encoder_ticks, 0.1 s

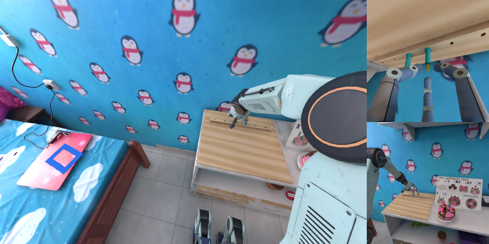R joints -9 21 100 -51 24 14, 602 17 96, 53 -22 -82, 71 64 29, 28, tips 0 -22 147, 19 11 147, -19 11 146. Torso joints 149. Base. Camera 58 226 615, 63 14 -77, 21 -98 0
1950,2290,3191,1467,2324,2207,28,0,-22,147,19,11,147,-19,11,146,149,0,0,2048

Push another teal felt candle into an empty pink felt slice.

1951,2314,3200,1407,2304,2273,28,0,-22,147,19,11,147,-19,11,146,149,0,0,2048
